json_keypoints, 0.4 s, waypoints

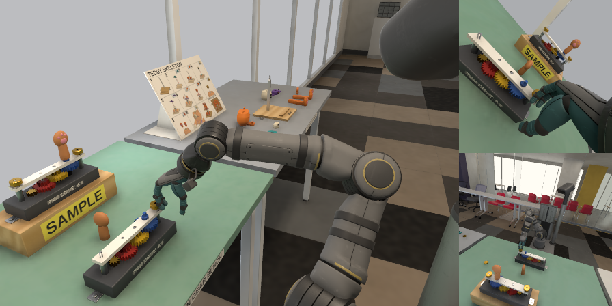R 426 -96 92, 1 -1 -100, 100 -2 1, 40, tips 13 11 105, 20 62 105, 3 65 105. Base. Camera 39 429 548, 37 -82 -44, -91 -41 0
{"arm": {"points": [424.9, -94.8, 212.2, 395.6, -95.0, 92.0, 455.7, -96.3, 92.4], "thumb": [13.0, 11.0, 104.8], "index": [19.6, 61.9, 105.2], "middle": [2.6, 65.5, 104.6]}, "base": [0.0, 0.0, 0.000]}

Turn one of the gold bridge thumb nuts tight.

{"arm": {"points": [439.6, -70.5, 210.8, 407.4, -70.8, 90.7, 472.0, -71.5, 90.8], "thumb": [13.0, 11.1, 104.8], "index": [20.0, 66.5, 105.1], "middle": [6.1, 69.8, 105.8]}, "base": [0.1, 0.1, 0.000]}
